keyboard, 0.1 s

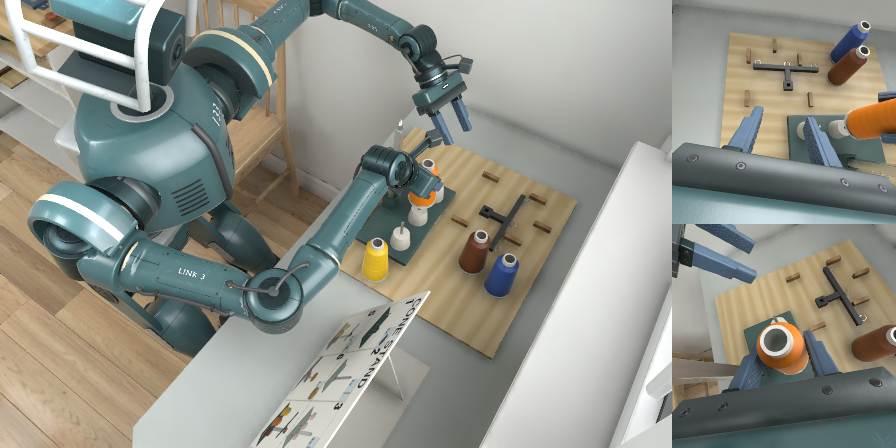R 179 847 725, 49 73 48, 70 0 -71, 49. L 258 844 852, 45 74 -49, -73 -1 -68, 52. Base. Camera 1770, -1 81 58, 100 1 0

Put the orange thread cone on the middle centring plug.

R> f12 x3
